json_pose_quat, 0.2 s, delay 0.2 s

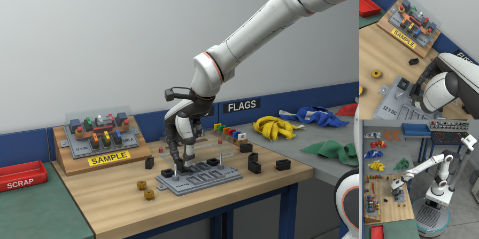R 427 -379 54, -3 5 -100, 60 -80 -5, 18, tips 21 39 176, 21 93 178, 9 64 89, -14 61 79, -31 59 72. Base. Camera 310 536 415, 12 -96 -26, -99 -12 -2
{"arm": {"position": [0.427, -0.379, 0.054], "rotation": [0.027, -0.949, -0.314, 0.005], "gripper": 0.018, "thumb": [0.021, 0.039, 0.176], "index": [0.021, 0.093, 0.178], "middle": [0.009, 0.064, 0.089], "ring": [-0.014, 0.061, 0.079], "little": [-0.031, 0.059, 0.072]}, "base": [0.000, 0.000, 0.000]}

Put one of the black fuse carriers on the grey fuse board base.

{"arm": {"position": [0.427, -0.379, 0.044], "rotation": [0.029, -0.949, -0.314, 0.005], "gripper": 0.003, "thumb": [0.022, 0.052, 0.173], "index": [0.023, 0.081, 0.175], "ring": [-0.014, 0.062, 0.079], "little": [-0.030, 0.059, 0.073]}}
